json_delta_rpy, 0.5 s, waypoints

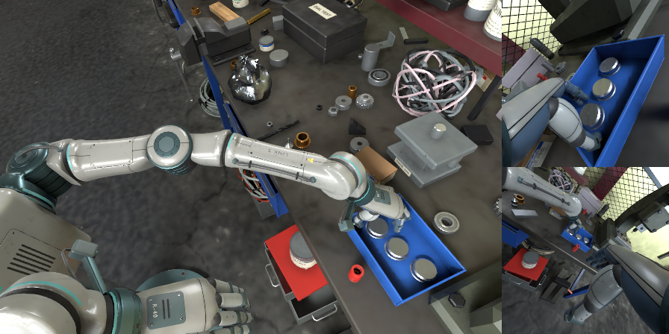R 489 0 241, 0 0 -100, 91 41 0, 93, tips 15 -10 122, 21 103 119, 4 105 123, -13 105 119, -28 101 98. L 798 258 20, 3 -1 -100, -100 -6 -3, 66, tips 15 -5 122, 24 -86 123, 6 -85 123, -8 -30 72, -17 -31 64. Camera 628 -43 683, -21 55 -81, 98 16 -14

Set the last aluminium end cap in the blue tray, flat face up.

{"right": {"position": {"x": 0.1, "y": 0.0, "z": -0.2}}, "left": {"position": {"x": 0.2, "y": 0.2, "z": 27.0}, "grip": 0.68, "thumb": {"thumb_x": 0.0, "thumb_y": -2.5, "thumb_z": -0.3}, "index": {"index_x": -1.0, "index_y": -0.5, "index_z": -0.8}, "middle": {"middle_x": 0.0, "middle_y": -1.4, "middle_z": -0.1}, "ring": {"ring_x": 0.0, "ring_y": -1.1, "ring_z": 5.1}, "little": {"little_x": -0.1, "little_y": -1.1, "little_z": 5.2}}}
